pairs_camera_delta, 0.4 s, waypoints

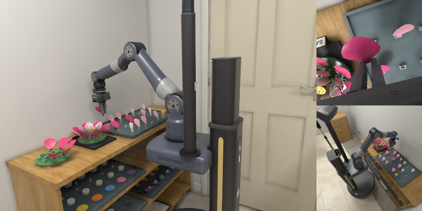R -347 41 1405, 10 98 19, 53 -21 82, 11. Base. Camera 468, -4 -97 -22

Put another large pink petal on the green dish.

position x=-76 y=+17 z=-137 rotation rx=+0.2 ry=-6.8 rz=-0.2 grip=-4 | base forward=+0 left=+0 turn_left=+0.0
